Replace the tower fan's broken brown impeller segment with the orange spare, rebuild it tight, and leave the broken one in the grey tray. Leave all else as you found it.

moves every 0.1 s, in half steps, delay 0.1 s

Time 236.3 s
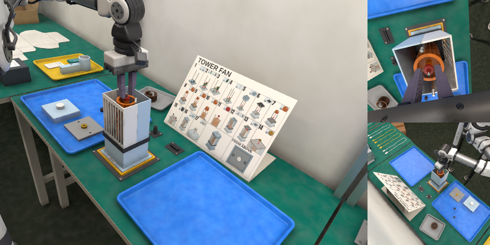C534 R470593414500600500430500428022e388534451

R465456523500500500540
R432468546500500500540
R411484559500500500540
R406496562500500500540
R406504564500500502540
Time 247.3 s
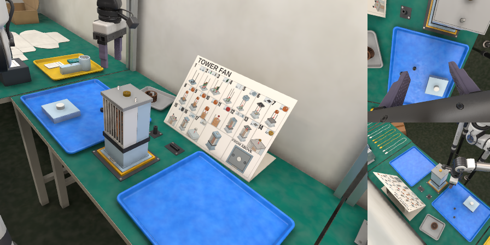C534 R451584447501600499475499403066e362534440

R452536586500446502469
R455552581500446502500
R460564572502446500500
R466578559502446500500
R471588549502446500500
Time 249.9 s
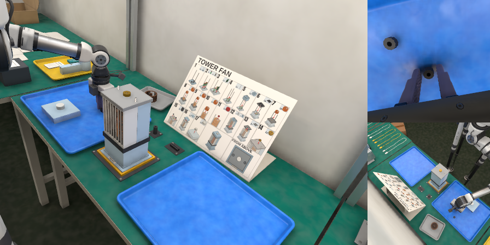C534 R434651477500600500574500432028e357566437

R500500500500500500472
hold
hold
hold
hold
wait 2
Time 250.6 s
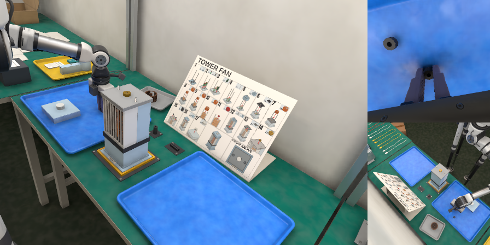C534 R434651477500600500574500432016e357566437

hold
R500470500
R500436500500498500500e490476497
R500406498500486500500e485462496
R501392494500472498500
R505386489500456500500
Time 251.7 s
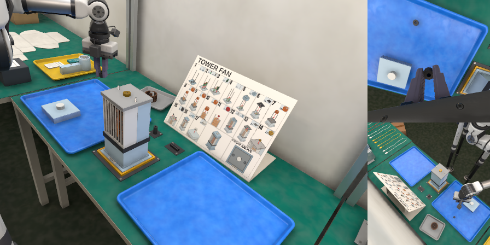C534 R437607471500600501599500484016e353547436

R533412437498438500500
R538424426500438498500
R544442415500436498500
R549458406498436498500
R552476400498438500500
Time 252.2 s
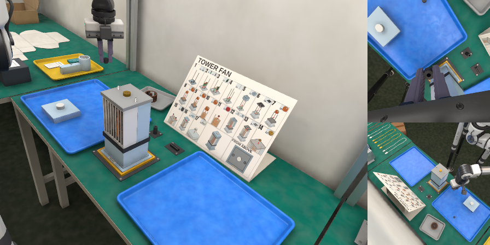C534 R447586452500600501592499540016e357533436

R552488400498440500500e547462520
R553496402498452498500
R550500408500466498500
R538502426500480498500
R527500448
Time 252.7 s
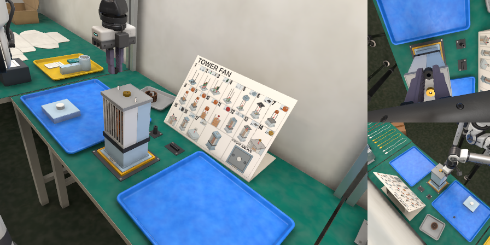C534 R460584427500600501567500574016e369522441

R514500472
R508500487
hold
hold
hold
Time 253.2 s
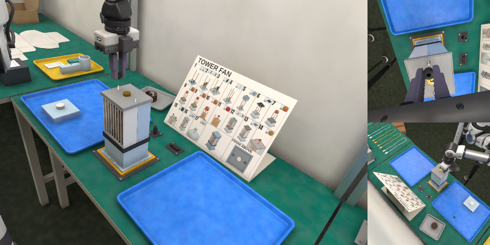C534 R463584422500600500566500575016e375519443

R498516502
R498532502
R500538500
R500532500
R500522500
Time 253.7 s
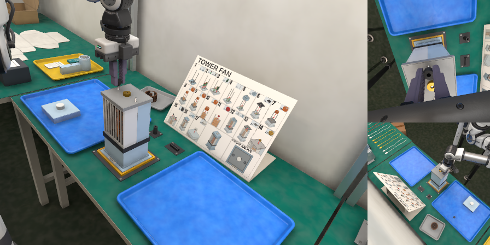C534 R463590422500600500566500575016e375521444

R500512500
hold
R500504500500500500500
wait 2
R500504500500544500500e499522506
R500504500500588502500
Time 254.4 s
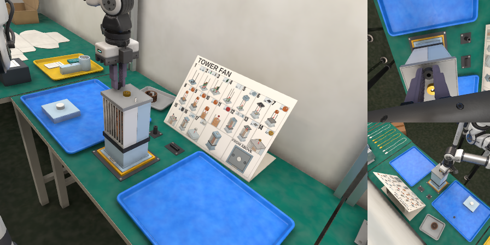C534 R462591422500600500568500573016e375522444

R500504500500610502500
R500504500500612500500
R500504500500612502500e502540512
R500504500500612502500
R498504500500612502500
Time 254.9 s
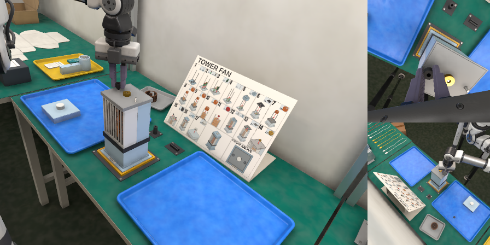C534 R463591422500600500599500485016e376531447

R498504500502612502500
R498504500502612502500
R498504500500612502500e503532506
R498504500500612502500
R498504500502612502500
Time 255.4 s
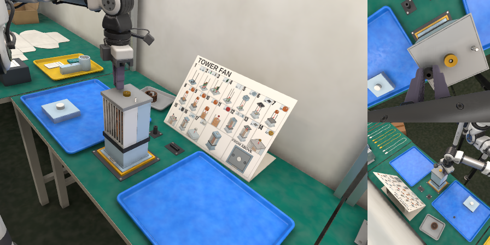C534 R463591422500600499541499409016e376539448

R498504502502614502500
R498504502502614502500e509532505
R498504502502612502500
R498504502502612502500e502494500
R498504502502610502500e500484498
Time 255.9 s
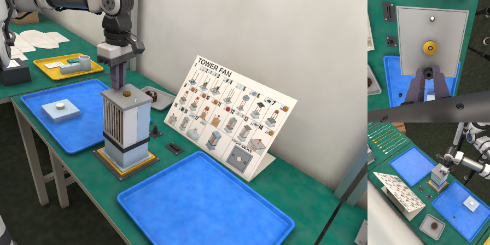C534 R463592422501600499444500417016e377546449

R498504502502610502500
R498504502502612502500
R498504502502612502500e500494500
R498504502502612502500e496480499
R498504502502612500500
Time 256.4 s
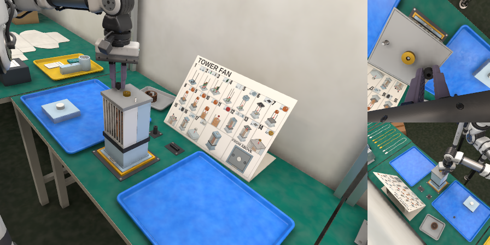C534 R463592422500600499400500502016e377546449

R498504502502612500500
R500504502502610500500e502512502
R500504502502610500500e500486498
R500504502502612500500
R500504502502612500500
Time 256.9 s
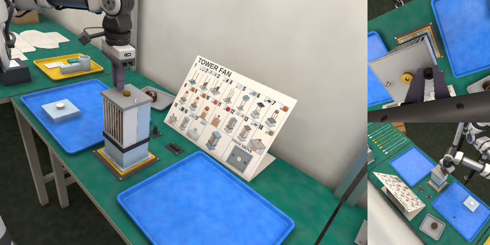C534 R462592422500600499448501585016e377545449

R500504502502604500510
R500504502502566500500
R500504502502526500500
hold
hold
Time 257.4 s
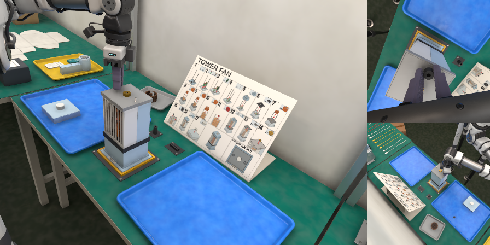C534 R462592422499600499505501600025e378547450

hold
hold
hold
hold
R500500500500454500500
R500500500500408498500
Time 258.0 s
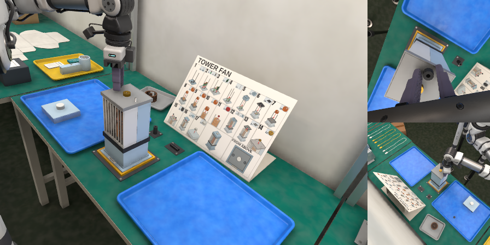C534 R462592422500600500505500600026e378548450

R500500500500388498500
R500500500500386500500
R500500500500384500500
R500500500500384498500
R500500500500384498500
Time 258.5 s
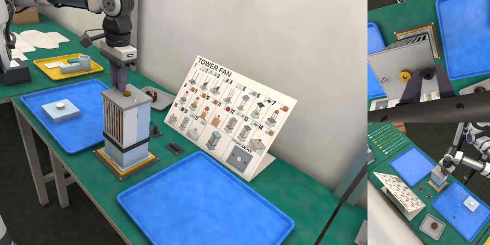C534 R462592422500600500422500563026e377541449

R500500500500384498500
R500500500498386498500
R500500500498386500500
R500500500500384500500
R500500500500384498500
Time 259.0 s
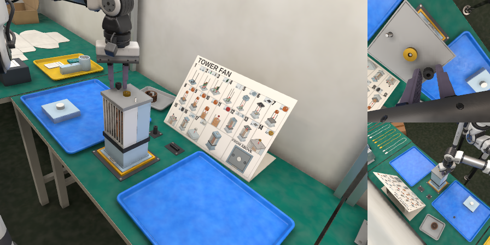C534 R462592422500600500407500464026e376533447

R500500500500386498500
R500500500500386498500
R500500500500386500500
R500500500500384500500
R500500500500384498500
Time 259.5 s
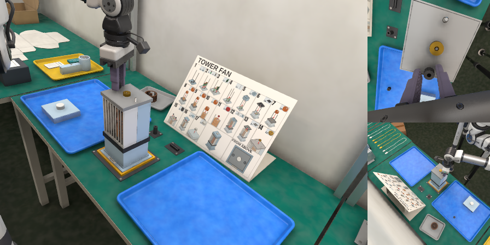C534 R462592422500600500483500401026e376524445

R500500498500384498500e497494496
R500498500500386498500
R500500500500386498500e500504500
R500500500500384500500e501506504
R500500500500384500500
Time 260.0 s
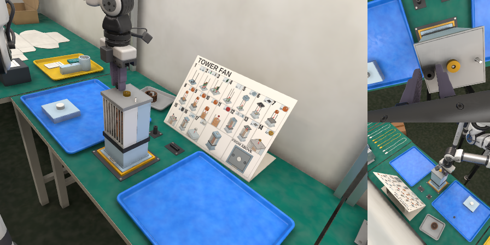C534 R462592422500600500577500436026e375520443

R500500502500386500500e500502502
R500500500500386498500e498504500
R500500500500384498500e500498498
R500500500500392500474e501508504
R500500500500432500500
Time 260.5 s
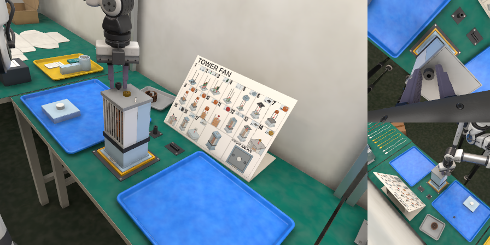C534 R462592422500600500594500534026e376520443

R500500500500478500500
hold
R500500498500506500500
R500500500500508500500
R500500500500516500500
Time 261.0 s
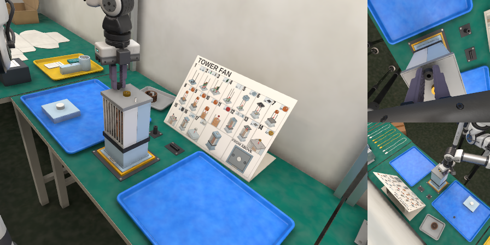C534 R462592422500600500581500559015e376521444

R500500500500550500500
R500500500500590500500
R500500500500610502500e500544514
R500500500500612502500
R500500500500612502500
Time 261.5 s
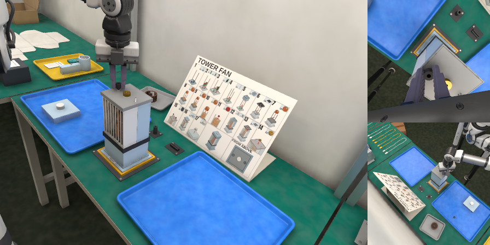C534 R463592422500600500600500507015e375527446

R500500500500614502500
R498500500500614502500
R498500500500614502500
R498500500502614502500
R498500500502614502500e505534507
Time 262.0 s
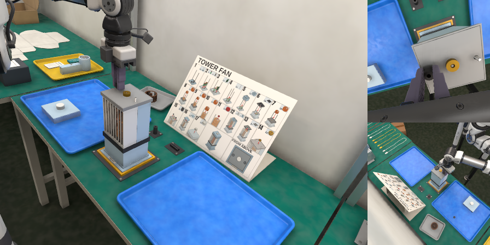C534 R463592422500600499558499418015e376535448

R498500500502614502500
R498500500502614502500
R498500502502614502500
R498500502502614502500
R498500502502614502500e507524503
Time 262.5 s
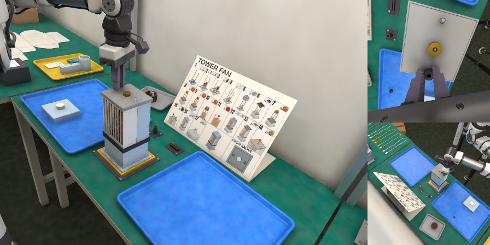C534 R463592422500600499459499409015e377543449

R498500502502614502500e502504502
R498500502502612500500e497482496
R498500502502612500500
R500500502502614500500
R500500502502614500500e504510501
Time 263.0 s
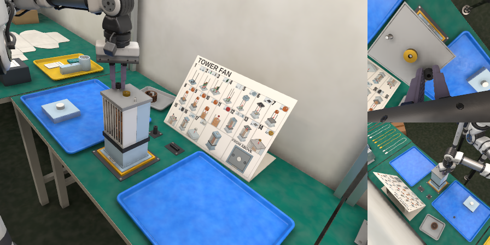C534 R462592422500600499401500487015e377545449

R500500502502614500500e498484498
R501500504502614500500
R501500504502614500500
R500500502502614500500
R500500502502614500500
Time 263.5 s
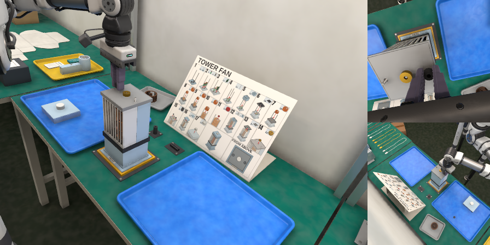C534 R462592422500600499438501579015e377546449

R502500502502606500510
R502500502502568500500
hold
hold
hold
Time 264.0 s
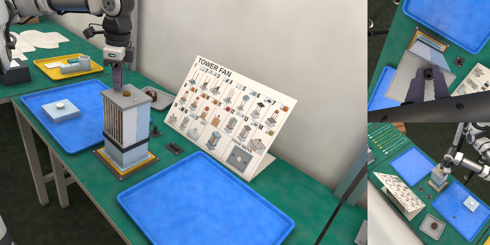C534 R462592422499600499505501600015e378550450

hold
hold
hold
R500500500500458500500
R500500500500414498500
R500500500500394498500
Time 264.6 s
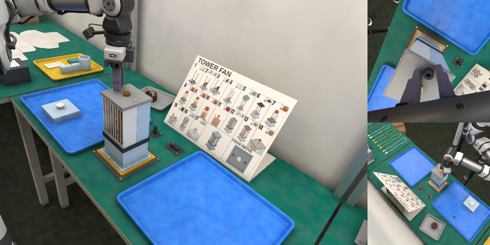C534 R463592422500600500494500600025e378549450

R498500500500392500500
R500500500500392500500
R500500500500392500500
R500500500500392498500
R500500500500392498500
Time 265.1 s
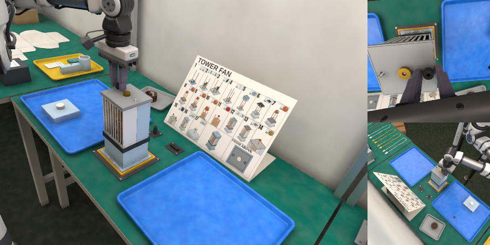C534 R462592422500600500414500552025e377542449

R500500500500392498500
R500500500498392500500
R500500500498392498500
R500500500500392498500
R500500500500392500500
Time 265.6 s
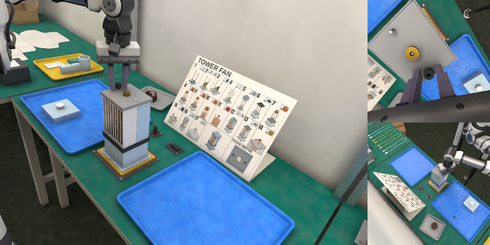C534 R462592422500600500409500458025e376535448

R500500500500394500500
R500500500500394498500e499474492
R500500498500392498500
R500500500500392498500
R500500500500392500500
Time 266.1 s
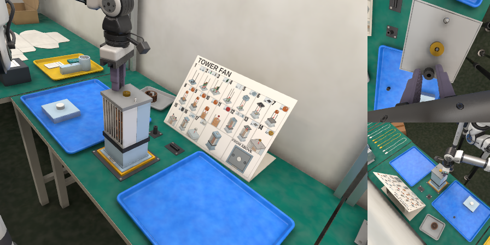C534 R462592422500600500484500401025e375527446

R500500500500392500500
R500500500500392498500
R500500500500392498500e498496498
R500498500500392498500e498508502
R500500500500392498500
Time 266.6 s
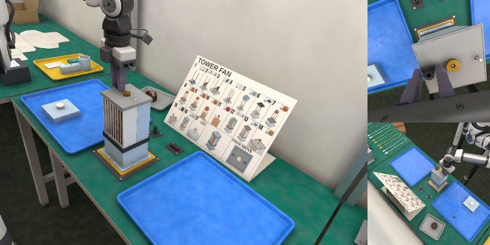C534 R462592422500600500573500432025e376520444

R500500500500392500500e500504502
R500500500500392500500e501510504
R502500500500400498475
R500500500500438500500
hold
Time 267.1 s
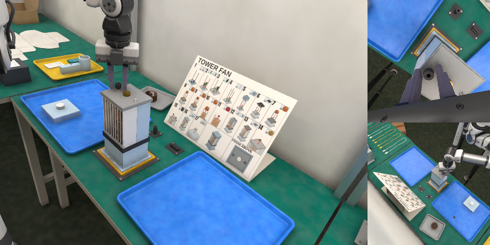C534 R462592422500600500598500520025e376520443

R500500500500500500500
R500500502500506500500
R500500502500508500500
R500500502500516500500
R500500502500548500500
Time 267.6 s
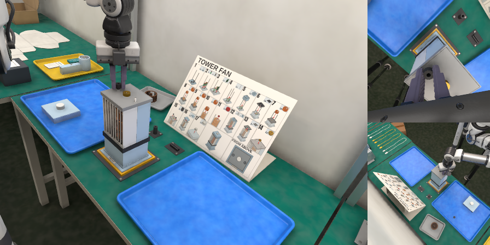C534 R462592422500600500596500527016e376519443

R500500502500584500500
R500500502500602500500
R500500502500606502500e500540514
R500500502500608502500
R500500502500608502500
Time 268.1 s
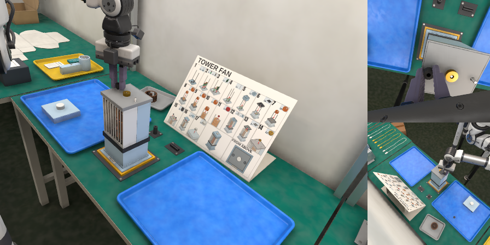C534 R462592422500600500591500459016e375526445

R500500500500608502500
R500500500502606502500
R500500500502606502500
R500500502502606502500
R500500502502606502500e505532507
